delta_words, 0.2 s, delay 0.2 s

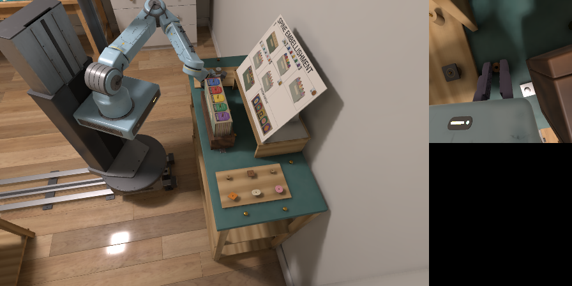R 55 852 878, 65 76 0, 1 -1 -100, 15. Base. Camera 1670, 3 83 55, 100 -4 0

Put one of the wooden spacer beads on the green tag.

R up 54 tipaway 0 close 5 B500500500
